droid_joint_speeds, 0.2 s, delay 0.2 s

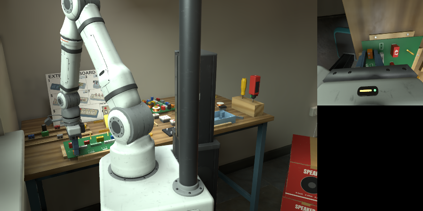R joints 54 24 138 0 18 -66, 265 -280 30, -1 0 -100, 22 -98 0, 23. Torso joints 493. Base. Camera 142 766 544, -21 -93 -31, -97 23 -2

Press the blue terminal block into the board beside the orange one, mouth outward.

[0.00, -0.20, -0.08, 0.01, 0.28, -0.01, 0.79, 0.000, 0.000, 0.000, 0.00]
